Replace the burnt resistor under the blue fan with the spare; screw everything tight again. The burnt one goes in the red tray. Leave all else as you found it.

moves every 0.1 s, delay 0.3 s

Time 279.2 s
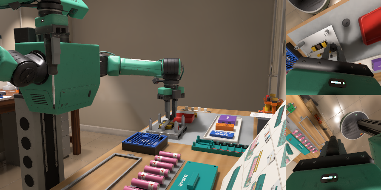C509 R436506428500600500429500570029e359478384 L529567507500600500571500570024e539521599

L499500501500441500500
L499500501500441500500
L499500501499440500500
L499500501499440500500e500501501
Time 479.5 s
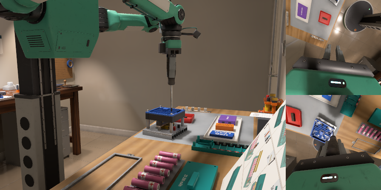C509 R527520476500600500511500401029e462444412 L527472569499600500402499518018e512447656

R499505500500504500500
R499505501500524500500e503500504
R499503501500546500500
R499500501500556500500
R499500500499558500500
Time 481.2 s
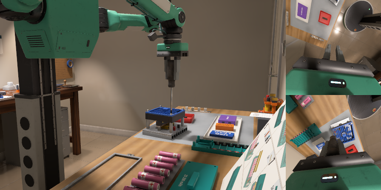C509 R528522476502600501446500584029e463438415 L527472569499600500402499518018e512447656

R496500498499559502500e504493507
R496500498499559503500e504494507
R496501499500558503500e503494506
R495501499500558502500e503494506
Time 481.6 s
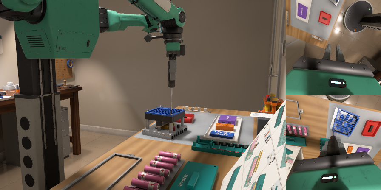C509 R528522476502600500520500598029e464435415 L527472569499600500402499518018e512447656

R495501500500559502500e503492507
R495500500500554502500
R496496501500534502500
R497492501501508502500
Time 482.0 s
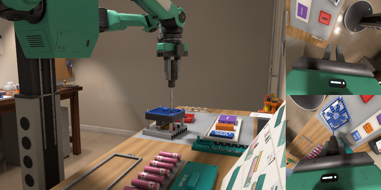C509 R528522475501600500589499546029e464431417 L527472569499600500402499518018e512447656

R498492500501477501500
R499496499501454500500
R500498500501443499500
R501499500501442499500
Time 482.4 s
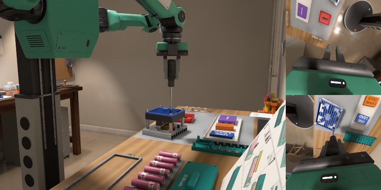C509 R527521475499600500600501498029e464428419 L527472569499600500402499518018e512447656

R500499500501442499500
R499499501501442499500e502508500
R499499501500441499500
R499499501500441499500
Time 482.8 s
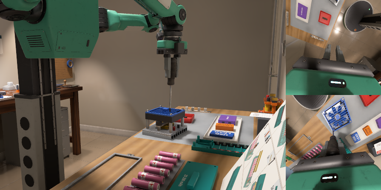C509 R528520475499600500565501576029e464434416 L527472569499600500402499518018e512447656

R498499501501441499500
R498499501501442500500
R498498501500442500500e501506500
R498499501501442499500
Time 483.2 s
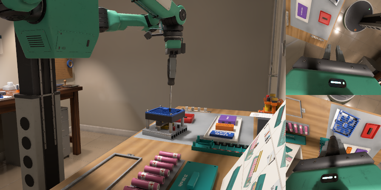C509 R528520476500600499482501598029e464437415 L527472570499600500402499518018e512447656

R497499501501441499500
R497499500501441500500e500506499
R497499499500442500500
R497499499500442499500
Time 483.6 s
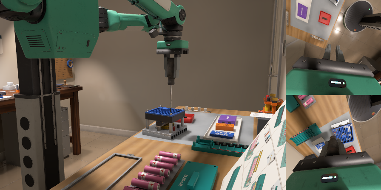C509 R528520476500600500413500549029e463440414 L527472569499600500402499518018e512447656

R497499500501441499500
R497499500501441500500e500505499
R497499498500441500500
R498498498500441499500
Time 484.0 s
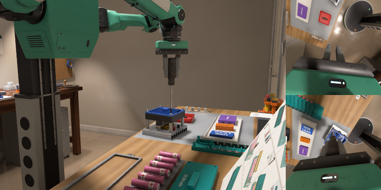C509 R527520476501600500403500474029e463441413 L527472569499600500402499518018e512447656

R498499498501442499500
R498499498501446500500e500502500
R498499499500466500500
R498498500500487500500
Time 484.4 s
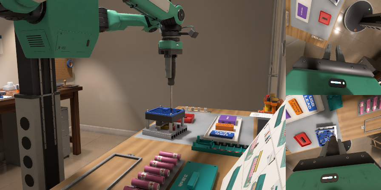C509 R527520476501600500470501405029e462444412 L527472569499600500402499518018e512447656

R498499500
hold
hold
hold
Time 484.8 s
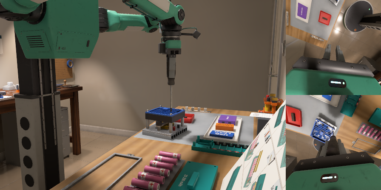C509 R526520476500600501511501401029e462443412 L527472569499600500402499518018e512447656

R498502499
R498505499500504499500
R498505499499524500500
R498503500499546500500
R499501500499557500500
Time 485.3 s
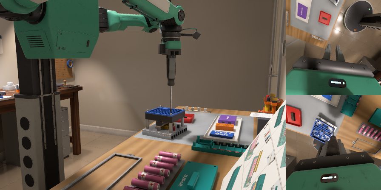C509 R526521476500600501510501400029e462444412 L527472569499600500402499518018e512447656

R500500499499558500500
R500500499499559500500
R499500499499559500500e503496504
R499500498498559500500
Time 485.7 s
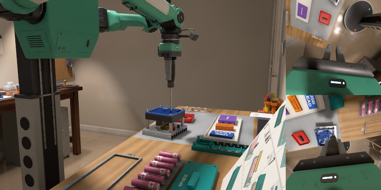C509 R526522476500600501437501423029e462444412 L527472570499600500402499518018e512447656

R499500498498559501500
R499500497498559501500e504494506
R498500497498558502500
R498500497498558502500
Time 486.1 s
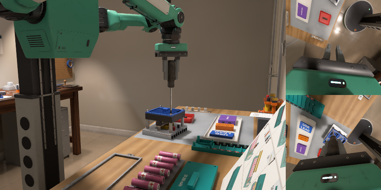C509 R527522477501600501401501490029e463443412 L527472569499600500402499518018e512447656

R498500497498559502500
R497500497498559502500
R497500497498558502500e504492507
R496500497498558503500
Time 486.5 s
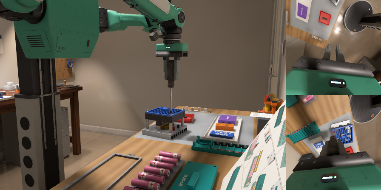C509 R528522476501600501437500578029e463440413 L527472569499600500402499518018e512447656

R496500498499559503500
R496500498499559502500
R496500499499558502500
R496500499499559502500
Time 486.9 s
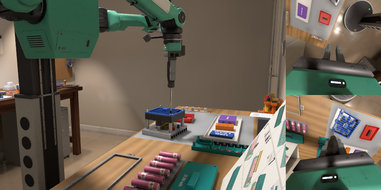C509 R528522475501600500521499598029e463437414 L527472569499600500402499518018e512447656

R496500500500559502500e503492506
R496500500500558502500e503492506
R496500500500554502500e503494506
R497496500501534502500
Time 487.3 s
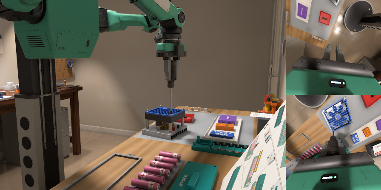C509 R527522475501600499583499555029e463435415 L527472569499600500402499518018e512447656

R497492500501508501500
R498492500501477500500
R499495500501454500500
R500498500501444500500
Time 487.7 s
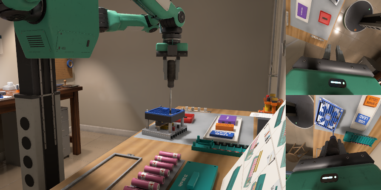C509 R527521475500600500600500498029e463430417 L527472569499600500402499518018e512447656

R500499500500442499500
R500499500500442499500e501508499
R499499500501442499500
R499499500501442499500
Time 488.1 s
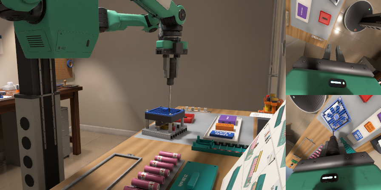C509 R527520475499600500580501560029e463433415 L527472569499600500402499518018e512447656

R498499500501441499500e501508499
R499499501501441499500
R498499501500441500500
R498499501500441500500e501507500
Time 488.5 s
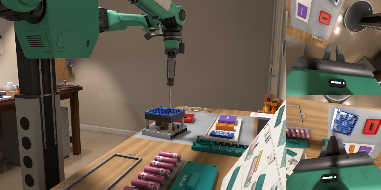C509 R527520475500600500493500600029e463437414 L527472569499600500402499518018e512447656

R498498501501442499500
R498499500501442499500
R497499499501442500500e500503500
R497499499500441500500
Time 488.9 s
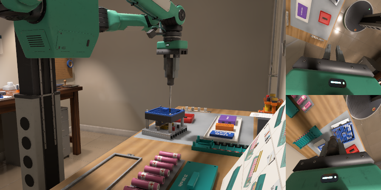C509 R527520476500600499425500566029e463439414 L527472569499600500402499518018e512447656

R498498500500441499500
R498499500501442500500
R497499499501442500500
R498499498501441499500e500505499
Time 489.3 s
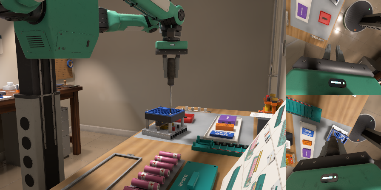C509 R527520476500600500401500484029e463441413 L527472569499600500402499518018e512447656

R498499499500442499500
R498499499500442500500
R498499499500445500500
R498499499500466500500
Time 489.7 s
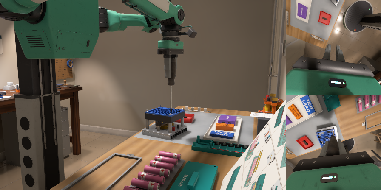C509 R527520476501600501450501414029e462444412 L527472569499600500402499518018e512447656

R498499500500488500500
hold
hold
R498500499
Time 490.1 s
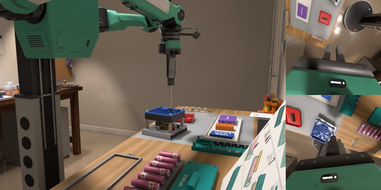C509 R526520475500600500510500401029e462445411 L527472569499600500402499518018e512447656

R497501499
R497503499
R498503500500504499500e501501501
R499503500500523500500e501498502
R499502500500544500500
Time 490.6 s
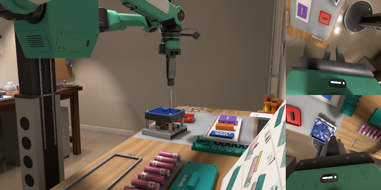C509 R526521475500600500511500401029e462446411 L527472569499600500402499518018e512447656

R499501500500554500500
R499501499499556500500
R499501499499555500500
R499501498499556500500
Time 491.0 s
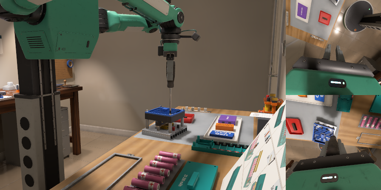C509 R526522476500600500466500406029e462445412 L527472569499600500402499518018e512447656

R499501498499556500500
R498501498498555501500e503495504
R498501498498556501500
R498501498498556501500
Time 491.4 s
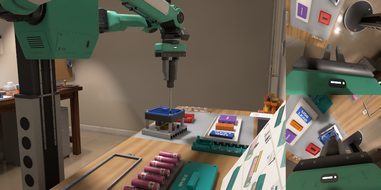C509 R526522476500600501412501453029e462445412 L527472570499600500402499518018e512447656

R498501497498556502500
R497502497498556502500e504494506
R497502497498556502500
R496502497498555502500
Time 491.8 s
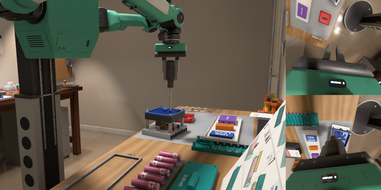C509 R527522476502600501410501543029e462443412 L527472570499600500402499518018e512447656

R496502497499556503500
R496502498499556503500
R496502498499556503500
R495502499499556503500
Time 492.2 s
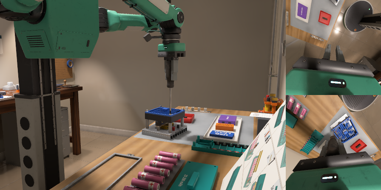C509 R527522476502600500462500593029e462440413 L527472569499600500402499518018e512447656

R495502499499555503500e504495506
R495502499500553503500e504495506
R495502499500553503500e503496505
R495502500500552503500
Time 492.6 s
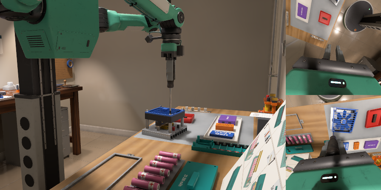C509 R527522475502600500544499590029e463439413 L527472569499600500402499518018e512447656

R496502500500547502500
R496502500500539502500
R496502500501523502500
R497502500501508502500
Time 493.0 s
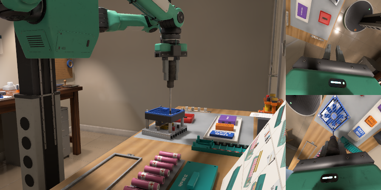C509 R527522475501600500598499522029e463434415 L527472569499600500402499518018e512447656

hold
hold
hold
hold
